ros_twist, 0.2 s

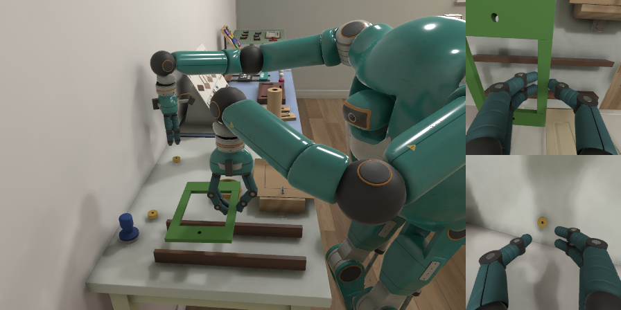R 602 -324 93, 0 0 -100, -5 100 0, 36, tips 0 -27 145, 12 26 146, -12 26 146. L 495 84 99, 0 0 -100, -95 32 0, 12, tips 0 15 145, 12 -15 147, -12 -15 147. Base. Camera 615 689 563, -18 -86 -48, -98 22 -3

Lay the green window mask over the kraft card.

right_twist: {linear: {x: 0.001, y: -0.004, z: -0.057}, angular: {x: 0.01, y: -0.04, z: 0.66}}
right_gripper: {position: 0.036}
right_thumb: {thumb_x: 0.000, thumb_y: 0.000, thumb_z: 0.000}
right_index: {index_x: 0.000, index_y: 0.000, index_z: 0.000}
right_middle: {middle_x: 0.000, middle_y: 0.000, middle_z: 0.000}
left_twist: {linear: {x: -0.185, y: -0.120, z: 0.005}, angular: {x: -0.03, y: -0.02, z: 0.00}}
left_gripper: {position: 0.000}
left_thumb: {thumb_x: 0.000, thumb_y: 0.000, thumb_z: 0.000}
left_index: {index_x: 0.000, index_y: 0.000, index_z: 0.000}
left_middle: {middle_x: 0.000, middle_y: 0.000, middle_z: 0.000}
cmd_vel: {linear: {x: 0.000, y: 0.000}, angular: {z: 0.00}}
